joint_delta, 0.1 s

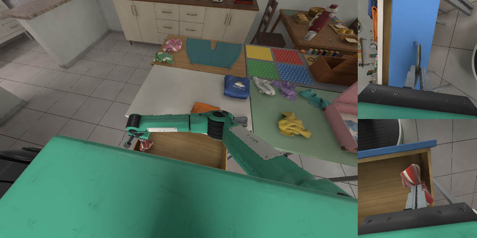R joints 58 -20 -102 74 -121 75 99, 348 294 816, 1 12 -99, 1 99 12, 2. L joints 9 29 -109 106 -63 -89 18, 200 64 719, 87 -15 -46, -46 5 -89, 12. Torso joints 725. Base. Head 12 58. Camera 121 17 1502, 52 11 -85, 21 -98 0

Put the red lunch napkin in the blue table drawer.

R491519495517485475504498 L499499499500502501496488 B500500500
